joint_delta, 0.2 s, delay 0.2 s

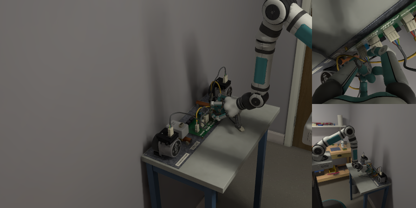R joints 12 53 124 -12 -54 1, 626 -75 52, 83 0 -55, 55 0 83, 39, tips 0 28 100, 21 -2 143, 16 22 108, -16 22 108, -25 -7 144. Torso joints 805. Base. Camera -16 1241 1010, 52 -68 -52, -82 -56 -9

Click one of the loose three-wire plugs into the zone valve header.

R458451532539562503501t500500500i499496503m500500500r500501501l502500502 B500500500
